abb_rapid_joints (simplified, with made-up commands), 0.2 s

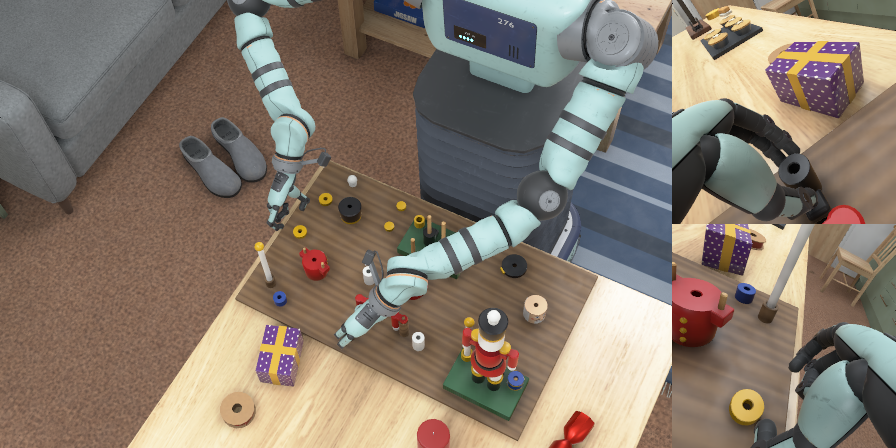R joints 35 71 -65 113 28 -49 116, 458 -283 49, 9 32 -94, 97 -26 1, 32, tips 13 9 91, 13 69 91, 5 37 62. L joints 58 7 -45 45 50 -45 52, 624 -53 47, -5 -37 -93, -99 14 0, 28, tips 13 -18 105, 20 -58 106, 5 -59 105. Torso joints 292. Base. Camera 1242 452 1755, -41 -32 -85, -50 86 -9
T_ROB_R: MoveAbsJ [34.8,71.0,-65.3,112.6,28.1,-48.9,115.6], v10, fine, tool0;
T_ROB_R: g_MoveTo 31.6;
T_ROB_R: Set_thumb [13.2,8.8,90.9];
T_ROB_R: Set_index [12.9,69.4,91.3];
T_ROB_R: Set_middle [5.4,36.6,62.4];
T_ROB_L: MoveAbsJ [57.7,7.0,-45.1,45.1,50.0,-44.6,52.4], v10, fine, tool0;
T_ROB_L: g_MoveTo 27.8;
T_ROB_L: Set_thumb [12.6,-17.9,104.7];
T_ROB_L: Set_index [20.2,-57.9,105.7];
T_ROB_L: Set_middle [5.5,-58.6,105.4];
Set_torso [292.3];
Set_base [0.0,0.0,0.0];

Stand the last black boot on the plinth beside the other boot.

T_ROB_R: g_MoveTo 31.3;
T_ROB_R: Set_thumb [13.1,8.6,90.9];
T_ROB_R: Set_index [12.9,69.1,90.9];
T_ROB_R: Set_middle [5.6,36.5,62.8];
T_ROB_L: MoveAbsJ [57.9,6.5,-45.2,44.0,49.9,-43.9,51.9], v30, fine, tool0;
T_ROB_L: g_MoveTo 18.4;
T_ROB_L: Set_thumb [12.6,-22.9,104.7];
T_ROB_L: Set_index [20.2,-51.9,105.7];
T_ROB_L: Set_middle [5.5,-53.6,105.4];
Set_base [0.1,0.2,0.0];
